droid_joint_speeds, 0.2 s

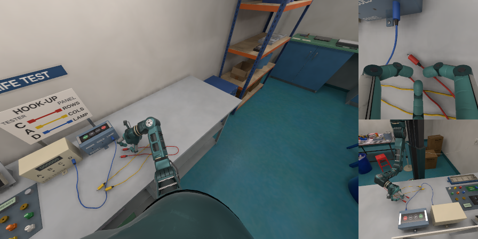R joints -29 29 85 66 -92 112, 416 378 40, -13 43 -89, 37 -82 -45, 22, tips 0 -20 137, 16 9 136, -17 10 136. Torso joints 588. Base. Camera 108 14 682, 66 12 -74, 18 -98 0

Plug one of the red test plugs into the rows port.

[0.01, -0.02, 0.01, -0.01, 0.10, 0.20, 0.85, 0.000, 0.000, 0.000, 0.000, 0.000, 0.000, 0.000, 0.000, 0.000, 0.000, 0.000, 0.000, 0.00]
